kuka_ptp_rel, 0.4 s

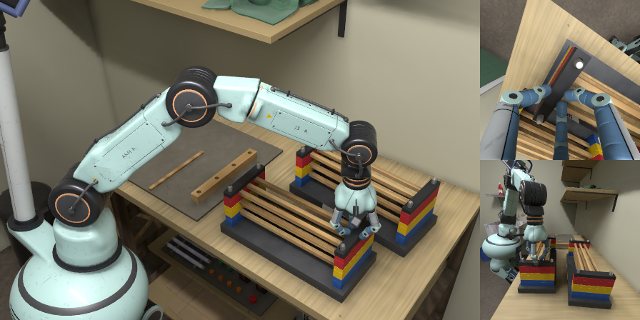R joints 55 37 70 9 65 -150, 351 -496 163, 3 -4 -100, -3 100 -4, 20, tips 0 -24 146, 11 10 143, -11 10 143. Torso joints 220. Base. Camera -426 -884 1033, 57 55 -61, 67 -74 -4

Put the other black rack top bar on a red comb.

PTP_REL {A1 0.13, A2 0.30, A3 -0.84, A4 -0.02, A5 0.55, A6 -0.04}
GRIP(5.7)
